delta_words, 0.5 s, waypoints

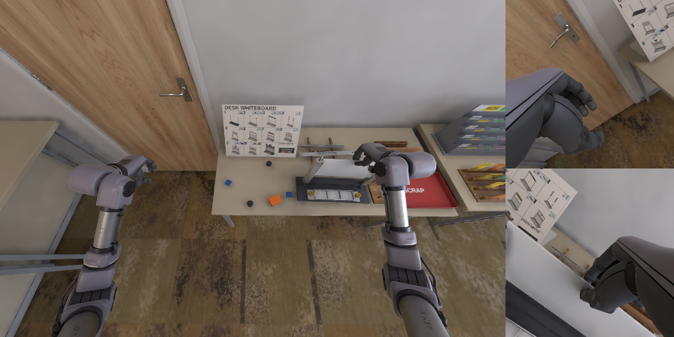R 430 608 342, -2 100 7, -5 -8 100, 0, tips 15 39 123, 21 53 125, 5 52 125, -12 43 56, -28 40 51. L -401 598 278, 0 100 1, 0 1 -100, 33, tips 15 -22 124, 23 -71 126, 5 -71 126, -11 -40 66, -27 -38 59. Base. Head 0 63. Camera 885, 0 89 45, 100 0 0

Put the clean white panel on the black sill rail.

R down 60 tipaway 0t503525488i499486494m500489494r500500500l500500500 L right 0 open 1t500501500i500501500m500500500r500500500l500500500 B500500500
